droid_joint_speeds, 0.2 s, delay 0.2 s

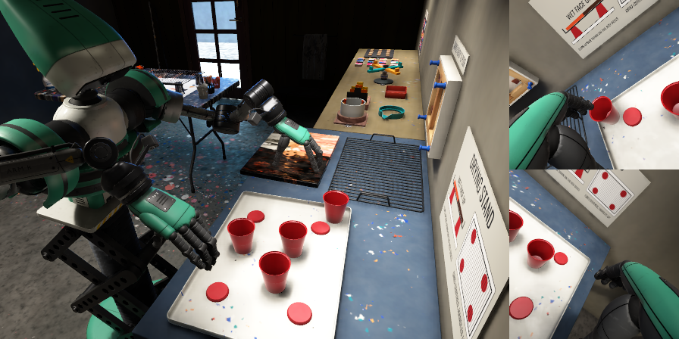R joints 3 111 19 132 85 -61 54, 441 -261 1049, 0 0 -100, 100 0 0, 96, tips 15 -12 123, 21 106 124, 4 106 125, -13 107 122, -28 104 102. L joints 66 34 -40 106 39 -98 42, 568 145 1008, 0 0 -100, -100 0 0, 96, tips 15 12 123, 21 -106 124, 4 -106 125, -13 -107 122, -28 -104 102. Torso joints 229. Base. Camera 719 -631 1480, -28 80 -52, 95 30 -5

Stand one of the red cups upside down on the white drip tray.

[0.01, -0.03, -0.02, -0.01, -0.01, 0.00, -0.03, 0.00, 0.000, 0.000, 0.000, 0.000, 0.000, 0.000, 0.000, 0.000, 0.000, 0.000, 0.000, 0.000, 0.000, 0.000, 0.000, 0.01, -0.02, -0.02, -0.02, -0.01, -0.01, 0.00, 0.00, 0.000, 0.000, 0.000, 0.000, 0.000, 0.000, 0.000, 0.000, 0.000, 0.000, 0.000, 0.000, 0.000, 0.000, 0.000, 0.000, -0.001, 0.000, 0.00]
